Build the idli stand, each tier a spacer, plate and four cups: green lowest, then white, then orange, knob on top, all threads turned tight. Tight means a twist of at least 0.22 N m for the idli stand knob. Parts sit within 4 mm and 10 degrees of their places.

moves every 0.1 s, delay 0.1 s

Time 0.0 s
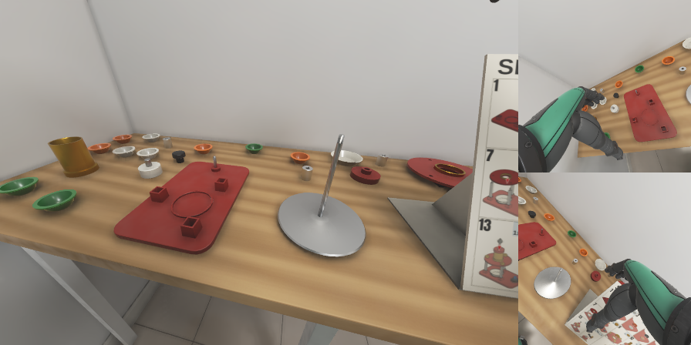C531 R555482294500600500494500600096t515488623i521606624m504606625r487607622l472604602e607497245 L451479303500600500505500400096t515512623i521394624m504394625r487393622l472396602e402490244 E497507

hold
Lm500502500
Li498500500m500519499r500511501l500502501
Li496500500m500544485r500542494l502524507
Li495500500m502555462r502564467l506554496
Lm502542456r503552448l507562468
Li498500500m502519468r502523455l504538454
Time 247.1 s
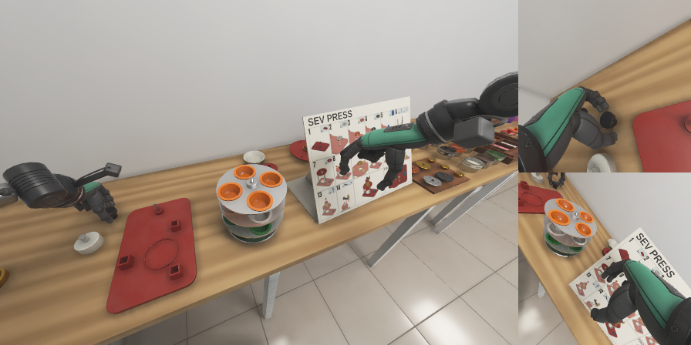C540 R558567323500600498428501569064t515508625i523586625m506586626r490540566l478539559e626534242 L389602328500600500559500419050t515486625i523421626m506421625r490460566l479461560e371536230 E500532

L500499500500502500500t500488500i500511500m500511500
Lt500487500i500513500m500512500
Lt500496499i500503499m500502499
L500500500t501486496i499507498m500507497r500500498l500500498
Lt502472491i499513496m500512495r500500497
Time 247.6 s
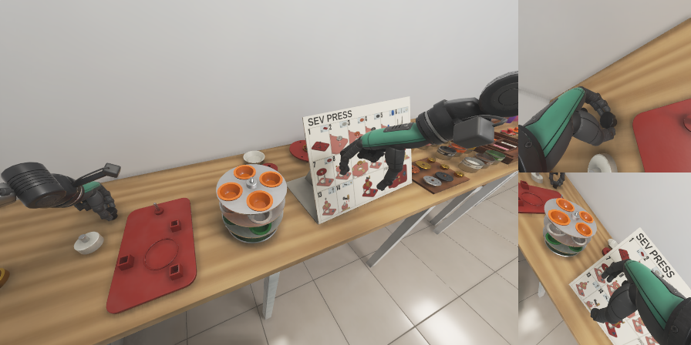C540 R558567324500600498428501569064t515508625i523586625m506586626r490540566l478539559e626534242 L389602328500600500557500418031t515477625i524431625m506430625r490460566l479461560e371536230 E500532

Lt503465486i498518494m499517493l501500497
Lt503467487m499517494r500500497
Lt504467486i497518494m499518493r500500497l501499497
L500498500t504467487
L501489500500499500500r500500497l500500498
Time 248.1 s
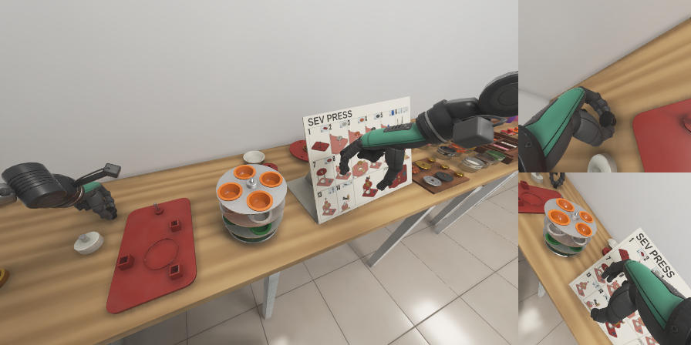C540 R558567324500600498428501569064t515508625i523586625m506586626r490540566l478539559e626534242 L389602328500600500557500418026t515473624i523432625m505432625r490460561l479460555e371536230 E500532

L502477500l500500498
L510463501500502500500t503467487i498518495m500516494r500499497l500500498
L520455502500505500500t503468487i498517495l500499498
L534454503500509500500t503469488r500499498l500499498
L545458503500512500500t503470489i499516495m500515494r499499498
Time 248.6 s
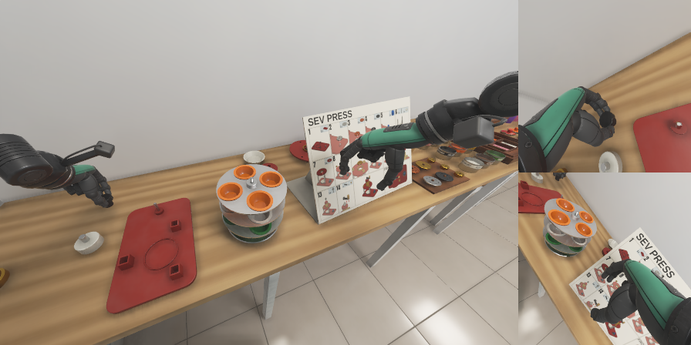C540 R558567324500600498428501569064t515508625i523586625m506586626r490540566l478539559e626534242 L395586328500600501554501416026t515473624i523432625m505432625r490459558l479460552e371534230 E500532

L553464503500514500500t502472490m500514495l500499499e504526527
L557469503500515500500i498515496r499499499e509529537
L560474502500516500500t502473491r500498499e513529542
L562478501500517500500t502474491i498514496m500513495e518527546
L563481501499517500500t502475491e522522548
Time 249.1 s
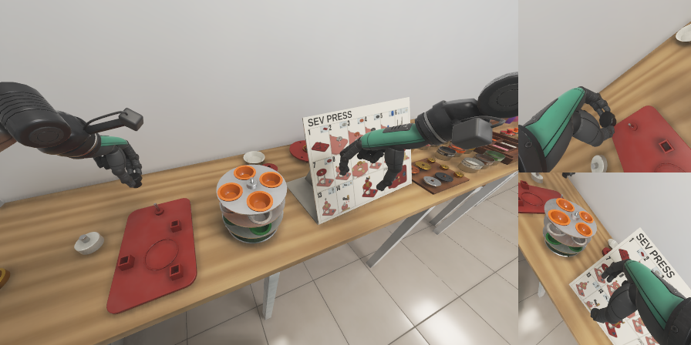C540 R558567324500600498428501569064t515508625i523586625m506586626r490540566l478539559e626534242 L424570330500600501531501405026t515474624i523432625m505432625r490457556l478458551e374547245 E500532

R500500500 L563483501499517500500t502475492i498513496
L564484500500517500500i498513496
L564486500500517500500t502474491i498514496
L564488500500517499500
L564490500500516499500
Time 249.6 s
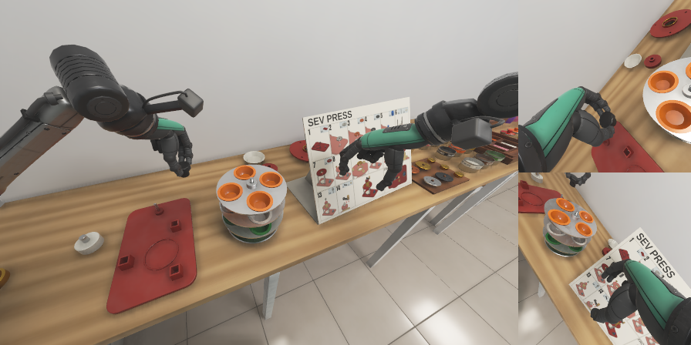C540 R558567324500600498428501569064t515508625i523586625m506586626r490540566l478539559e626534242 L457561330499600500500500400026t515474624i524432625m506432625r490457556l478458551e389555270 E500532

L560492500500514499500t503472490m500514495
L554493501500512500500i498515496
L541496501500510500500
L529498501501507499500
L514500501
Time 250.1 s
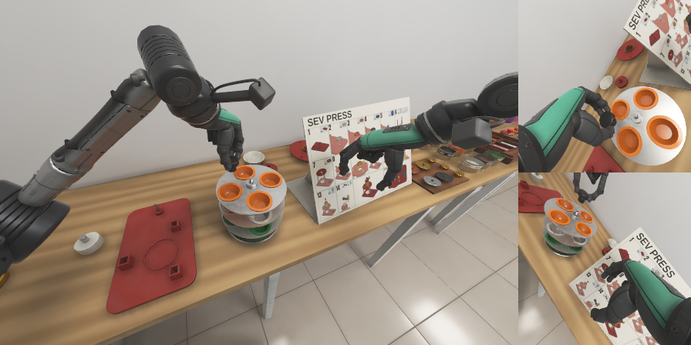C540 R558567324500600498428501569064t515508625i523586625m506586626r490540566l478539559e625534242 L484558330499600500478499402026t515474624i524433625m506432625r490457556l478458551e408555286 E500532

L504500500500501499500t503474491i498514496m500513495
hold
hold
hold
Lt502475492i498513496m500512496
L505500497e499494501
